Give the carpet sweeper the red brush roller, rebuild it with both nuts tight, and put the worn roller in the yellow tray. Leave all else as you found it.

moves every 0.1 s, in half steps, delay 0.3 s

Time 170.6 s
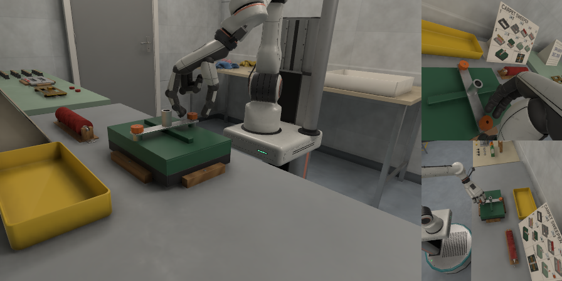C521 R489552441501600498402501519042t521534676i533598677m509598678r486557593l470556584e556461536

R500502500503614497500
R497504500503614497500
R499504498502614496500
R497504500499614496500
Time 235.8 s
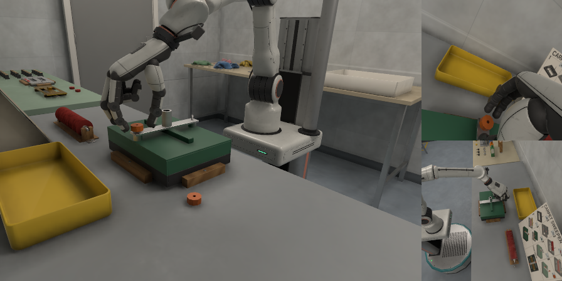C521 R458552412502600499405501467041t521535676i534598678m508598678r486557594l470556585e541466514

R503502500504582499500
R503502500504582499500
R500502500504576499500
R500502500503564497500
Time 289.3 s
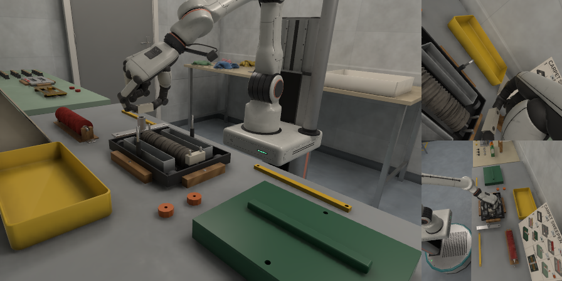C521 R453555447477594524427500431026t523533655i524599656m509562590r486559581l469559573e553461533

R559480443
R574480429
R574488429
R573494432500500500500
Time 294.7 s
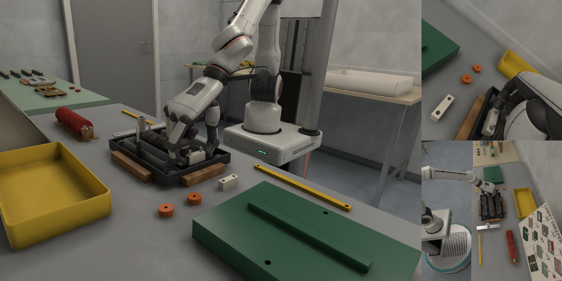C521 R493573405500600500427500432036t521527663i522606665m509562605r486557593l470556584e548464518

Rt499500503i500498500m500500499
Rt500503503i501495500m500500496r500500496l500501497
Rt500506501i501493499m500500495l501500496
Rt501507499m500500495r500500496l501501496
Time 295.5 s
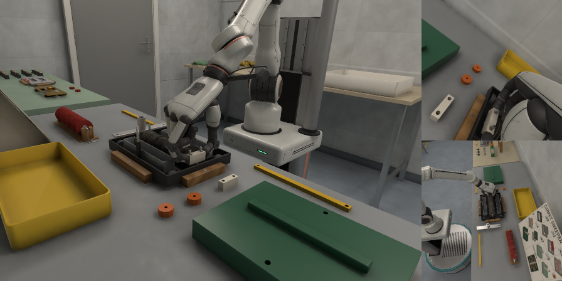C521 R493573405500600500427500432027t523533658i523599657m509562599r486557589l470556580e549464519

R501454502m500500496r499501496l500501497
R501446502m500500496r499501496l500501497
R500456503
R500478503m500501497r500502498l500501498
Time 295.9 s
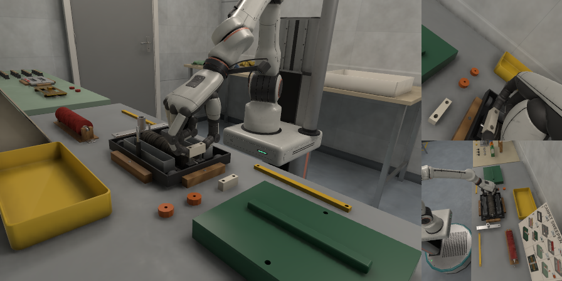C521 R493567405500600500427500432026t524533655i523599657m509562594r486558584l470558576e549463520

hold
hold
R529500476m500501500r499502499
R557504450
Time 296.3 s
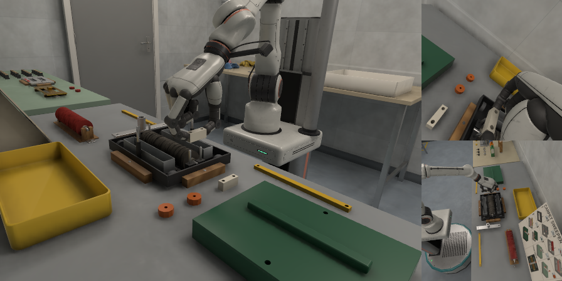C521 R493559405500600500427500432026t524533655i523599657m509563590r486559580l469559573e551463523

R571512439500500503500
R569520443500500503500
R566528445500500503500
R563536448
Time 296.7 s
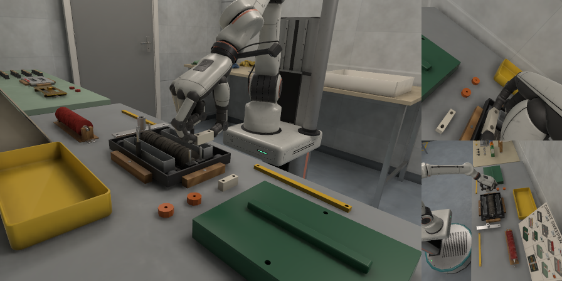C521 R499559400501600500427500432027t524533655i523599657m509564589r485561579l469560572e550463520

R552548457
R539556468497500500500
R521556485
R507550496
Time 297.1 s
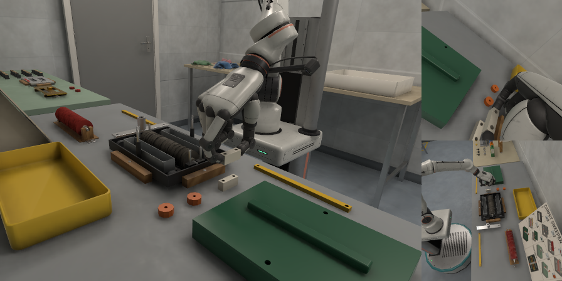C521 R515567386498600501426499432027t524533655i523599657m509564589r485561579l469560572e552467506

R500538503
R498526504
hold
hold
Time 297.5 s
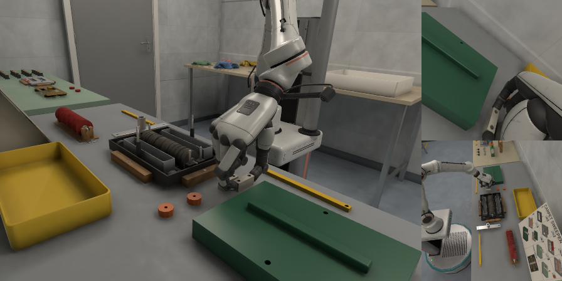C521 R519578382498600500426498432027t524533655i523599657m509564589r485561579l469560572e552469501

R500500503
hold
Rt500506499i501495498
Rt500502500i500498500
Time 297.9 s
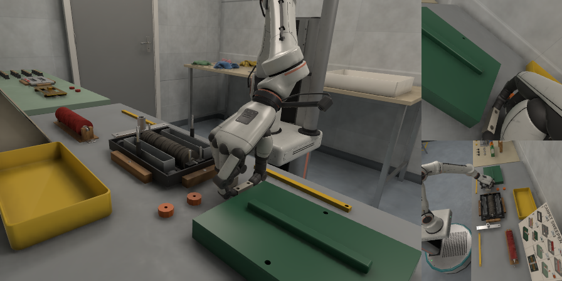C521 R519582382498600500426498432027t524533655i524599656m509564589r485561579l469560572e552469500

Rt500499500i500501500
Rt500499500i500501500
Rt500498500i500502500
Rt499498502i499502502
R500498503t500495507i498505508m500499502r500499502l500499502
Rt495497507m500499508
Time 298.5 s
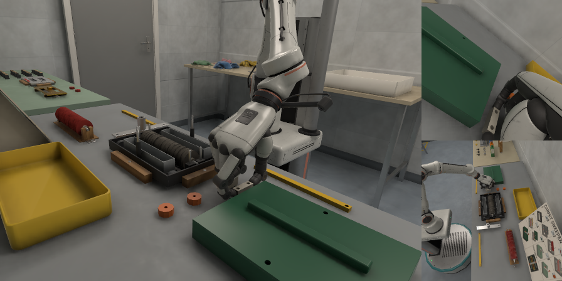C521 R519582382498600500426498432030t523531655i523601656m509564589r485561579l469560572e552469500

Rt500499505m500499508r500497508l501497507
Rt501499503i499503503m500500509r500498506l502496506
R498500504t500500501m500499508l501498507
R498472504t499499501i500503501m500499506r500500503l501500505
R496444511t498498501m500499504r500500503
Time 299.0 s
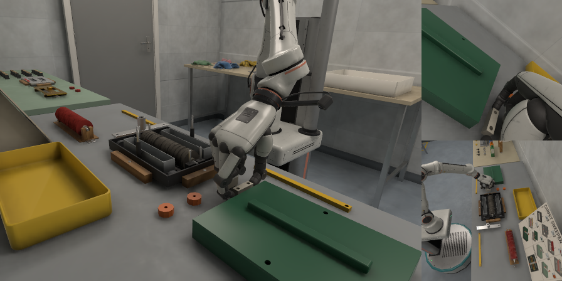C521 R519581382498600499426498432034t521528662i522604664m509563596r485559583l469558575e552469500

R486442533t500499500i500500499r500500503l501500502
R475464552m500500501r500500503
R481486539r500500503l500500501
R493496516i500499500
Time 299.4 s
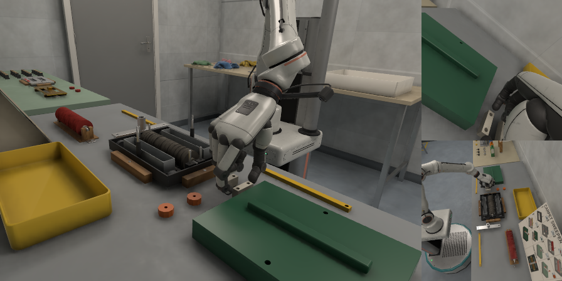C521 R519575383498600500426498432035t520528663i522607665m509562605r486558589l470556583e552468504

R500500503r500499502
Rl501500500
hold
hold
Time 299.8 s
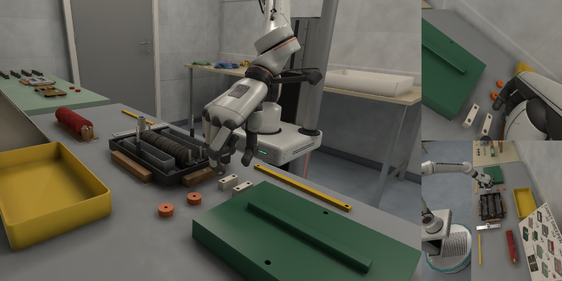C521 R515570390498600499426498432035t521527663i521606665m509562605r486558593l469556584e552465511

Rt501499501i500502502m500500501
Rt502491508i501512509m499501516
Rt504477513i503527513m498520549
Rt500468511i508534509m499552564
Rt495470503i509522503m501581548
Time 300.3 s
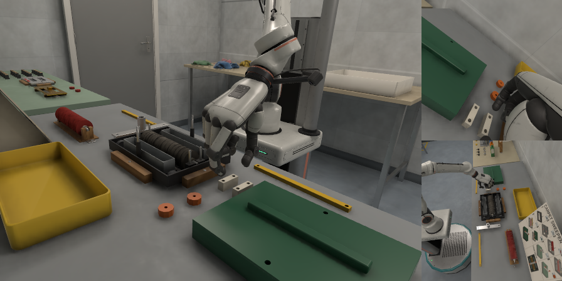C521 R515571390498600500426498432037t522526664i521608666m509561607r486557594l470556585e552465511

Rt498482499i505508500m501556519
Rt500491499i505505499m502534502
Ri503505499
hold
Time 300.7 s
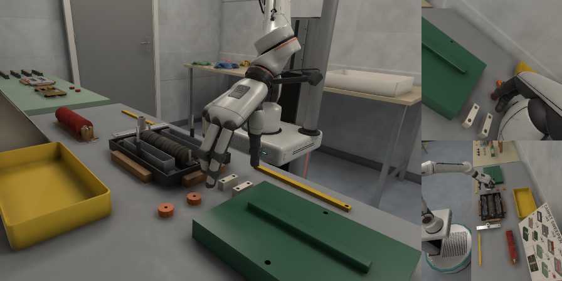C521 R515571390498600500426498432125t520490676i530644678m508629678r486557594l470556585e552465511

Rm500502500
R498494504500496500500t500510502i500493501m500495500
R496486511500486500500t500515502i500488501m500489500
R493480516500478500500t500515501i500487500m500488500
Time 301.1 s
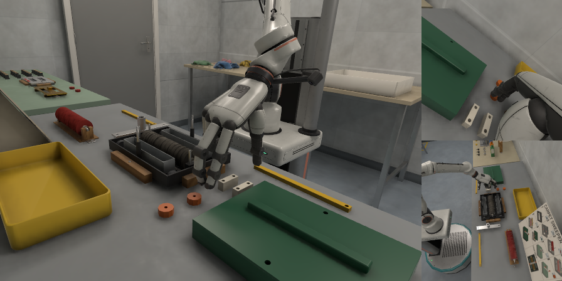C521 R515571390498600500426498432136t522484675i533649677m509649678r486557594l470556585e552465511

R491476520500474500500t500511500i500489500m500488500
R491476520499474498500t499510499i500488500m500488500
R491478520499474498500t499512500i500488500m500488500
R490478519499474498500t500512500i500489500m500488500
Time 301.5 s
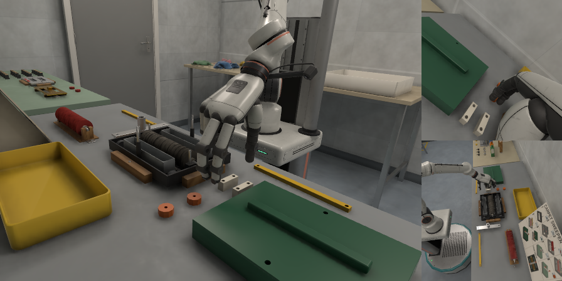C521 R514568392498600500435499424113t522501677i533634678m509637678r486557594l470556585e552464514

R490478519502474499500t500511500i500488500m500488500
R489480522502474499500t500509500i500488500m500488500
R491482520499474498500t500509500i500488500m500488500
R491484520499472498500t500509500i500488500m500488500
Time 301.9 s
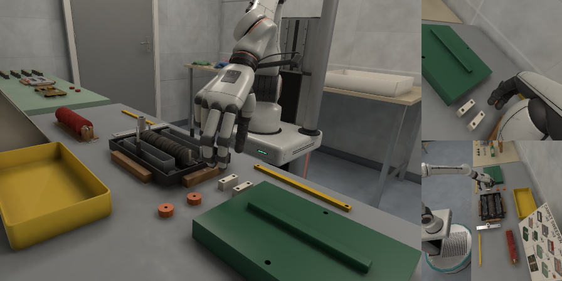C521 R512563396498600499452498412083t521515677i533619678m509621678r486557594l470556585e552463521

R490486519502474499500t500509500i500488500m500488500
R490486519502474499500t500509500i500488500m500488500
R490488519499474498500t500510500i500488500m500488500
R491490520499474498500t500510500i500489500m500488500
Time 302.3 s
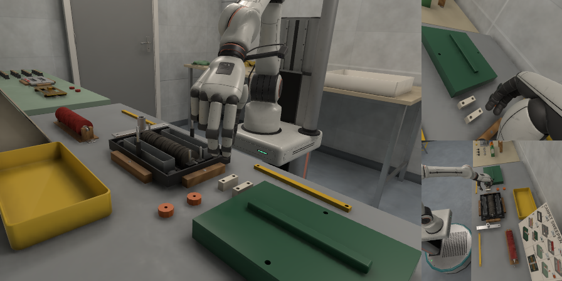C521 R510559400499600499474499403052t521528677i533601678m509602678r486557594l470556585e551462525

R491492520502472499500t500511500i500494500m500495500
R490492519502472499500t500510500i500497500m500495500
R490494519502474499500t501505499i500496499m500496499r500501499l500500499
R490492519500474497500t500500499i500499500m500499500r500501500l500499500
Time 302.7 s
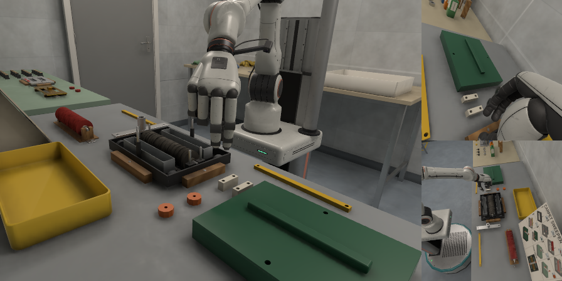C521 R509557404499600498492498400028t521539677i533588678m509589678r486557594l470556585e551462527

R491492520500474497500t500503499i500498499m500499499l501500500
R491494520502472499500t501515496i499494498m499494498r500500497l501500498
R490494519502472499500t502526492i498488496m499488495r500500496l501501496
R490494519502474499500t500495502i501503501m500502501r500499500l500500499
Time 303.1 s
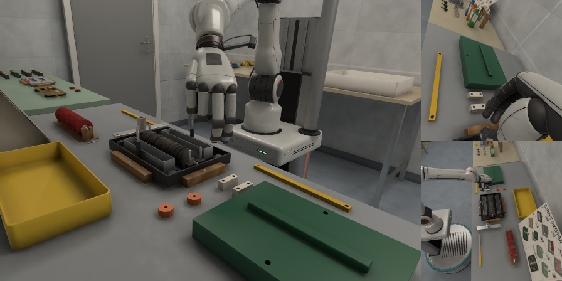C521 R507556407500600498513498401019t522545676i533585678m509586678r486557594l470555584e549462526

R491494520502474499500t499487505r500500503l500500503
R491494520502474499500i501507502l500500503
R492496519502474499500
R491496520503472500500t500499500
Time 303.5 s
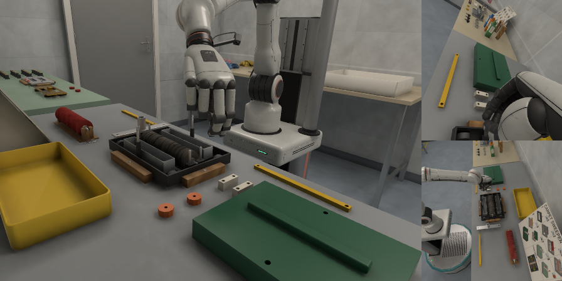C521 R505554411500600498533498406005t522555674i533581677m509582676r486557592l470556582e547463524

R490498519503472500500
R491500518502474499500
R491504520502474499500
R492508519503476500500
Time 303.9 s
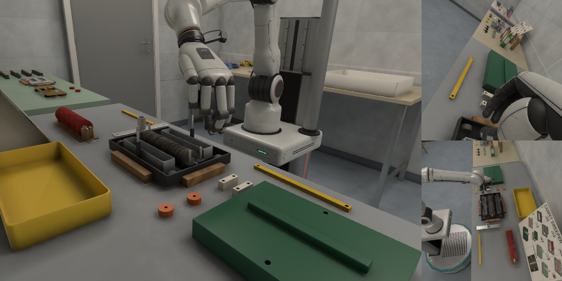C521 R503553415500600498552498415016t522548677i534585678m509586678r486557594l470556584e543464521

R495516512503484500500
R496524508504492499500
hold
hold
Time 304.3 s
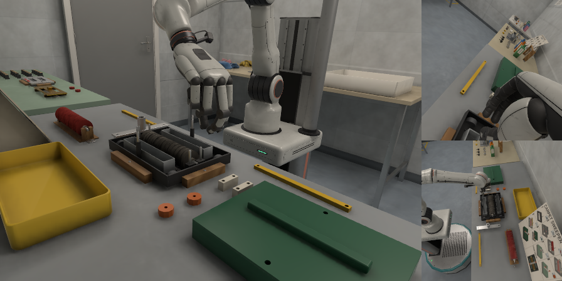C521 R501554418501600498567498426017t522547677i534585678m509586678r486557594l470556584e540465518

R501498502500500500500
hold
R501504502
R501520504
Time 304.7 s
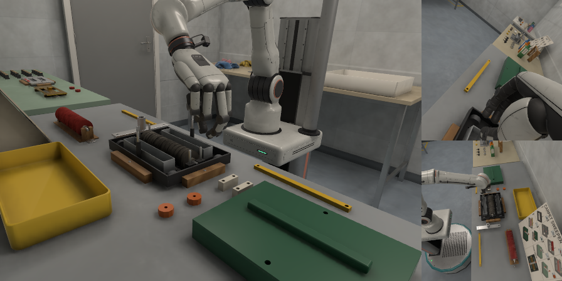C521 R501557419501600500569499427017t522547677i534585678m509586678r486557594l470556584e538466516

R501538504
R501544504
R500540503
R501528502
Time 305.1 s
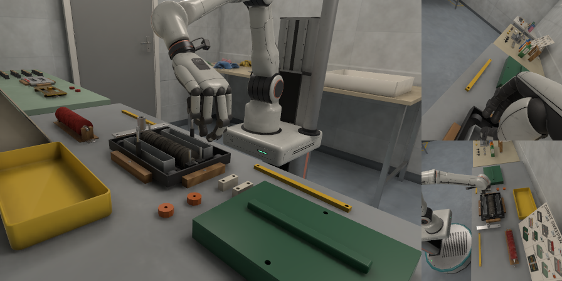C521 R501561419501600500569499427017t522547677i534585678m509586678r486557594l470556584e538466516

R501518502498498501500
R500506503
hold
hold
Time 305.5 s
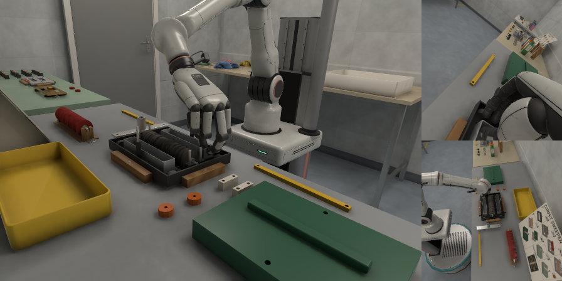C521 R501569419501600500569499428017t522547677i534585678m509586678r486557594l470556584e536467513

R501498502
hold
Rt500505500i500497500m500497500
Rt500506500i500496500m500496500
Rt500506500i500495500m500496500
Rt500505500i500495500m500496500
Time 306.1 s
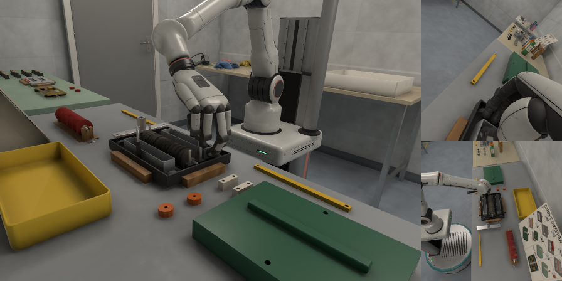C521 R501569419501600499569499428016t522548677i534585678m509586678r486557594l470556584e536467513

Rt500505500i500495500m500496500
Rt500505500i500495500m500495500
R500494503t499500500i500499500m500495500
R500486503t500503498i499498499m500499499
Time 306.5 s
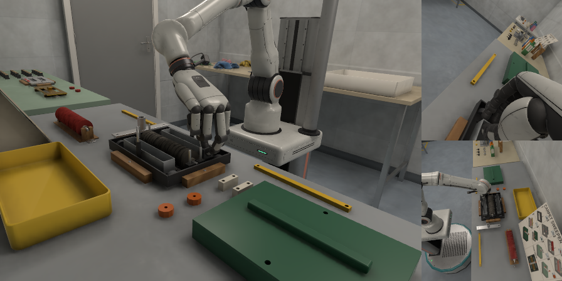C521 R501569419501600500569499428003t522555677i534579678m509580678r486557594l470556584e536467513

R501474502t501518493i498492496m499494496r500500497l501500498
R501460502t503532487i497486494m499489493r500500496l501500496
R500450503t504538483i496482493m499485492r500500496
R500444503r500500496l501501496
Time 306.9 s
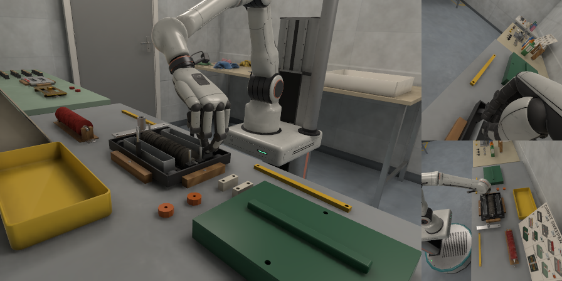C521 R501568419501600499569499428000t522556677i533577678m509577678r486557594l470556584e536467514

R501440502t504536484r500500496l501501496
R500440500r500501496
R500448500r500501496l500501497
R500470503
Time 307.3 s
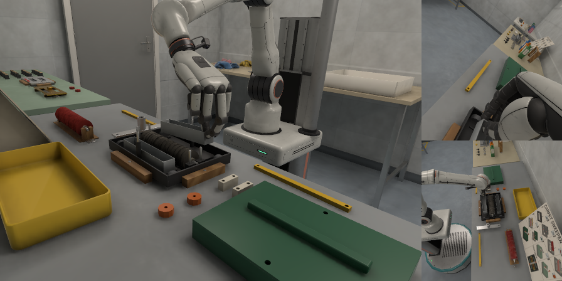C521 R501557419501600499569499428000t521558676i533576678m509577677r486557588l470557579e538466516

Rr499501496l500501497
hold
Rr500501497l500501497
R503488500
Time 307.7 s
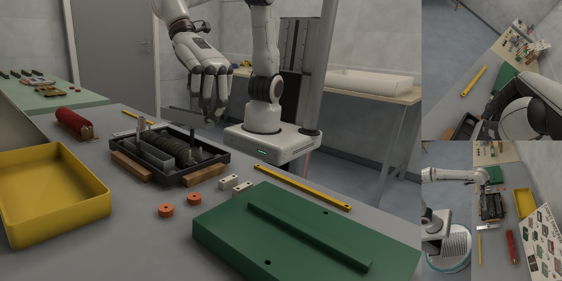C521 R501548419501600499569499428000t522558676i533576678m509577677r486558584l470558575e540465518

R507460496r500502498l500501499
R518438488
R542442466
R562464446503500500500
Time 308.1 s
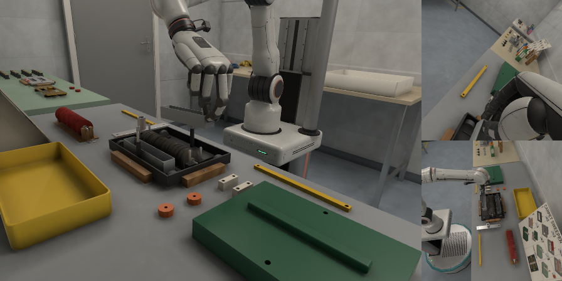C521 R502545419501600499569499428000t522558676i533576678m509577677r486559580l469559572e540465518

R573486434
R576504435501500502500
R576518438
R573530437
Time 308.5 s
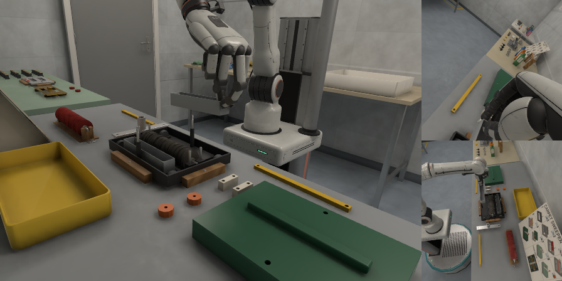C521 R511536410501600501569500428000t522558676i533576678m509577677r486560580l469560572e542465516

R570538440
R568542441
R568542441498500501500
R567544442
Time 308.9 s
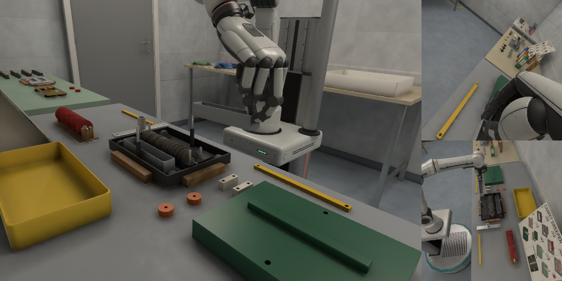C521 R528542396500600503569502428000t522558676i533576678m509577677r486560580l469560572e543467510

R567546442
R565550444
R560554450
R548560461497502500500
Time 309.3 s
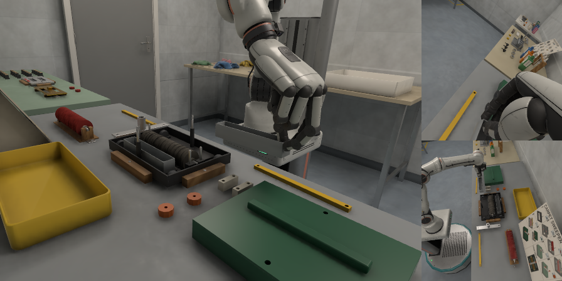C521 R543552382499600504569504428000t522558676i533576678m509577677r486560580l469560572e545470500

R529562476
R511556491
R503542500
R500526503
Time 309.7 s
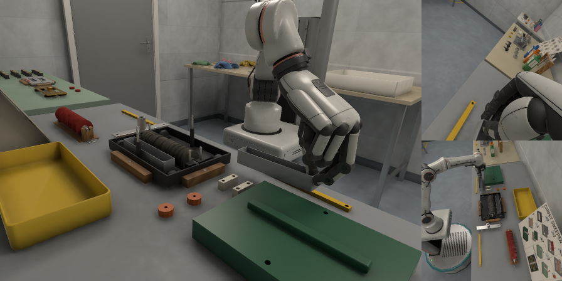C521 R555564372499600504569504428000t522559676i533576678m509577677r486560580l469560572e547475490

R498510504498500501500
hold
hold
Rt504532486i496484493m499486493r499501500
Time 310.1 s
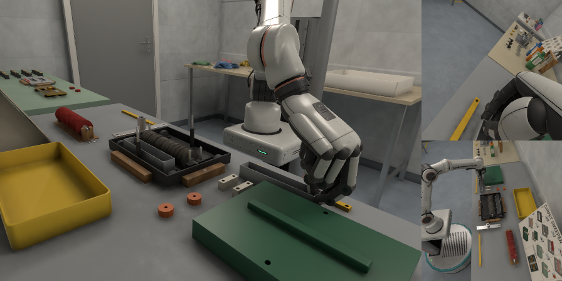C521 R556573371499600503569503427000t522559676i533576678m509577677r486560580l469560572e547477487

Rt502515495i498493497m499494497
Rt500499500i501500500m499500500r501500500
Ri501501500m500501500r501500500
Rt500499500i500502500m500502500
R501500502t500499500i499502500m500502500
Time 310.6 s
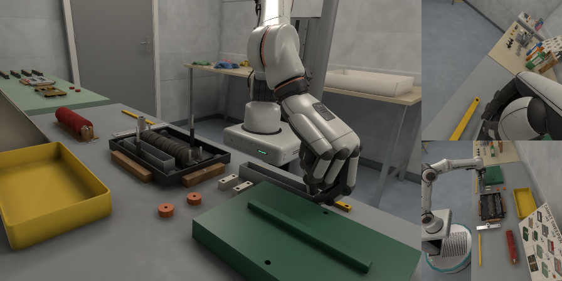C521 R556573371499600503569503428000t521558676i533577678m509577677r485561580l469560572e547477487

Rt500497500i500504500m500504500
Rt500489499i500509500m500509500r499499502l501497504
Rt500485500i500513500m500514501r499497509l500498504
Rt500483500i500516500m500517501r500497509l501498508
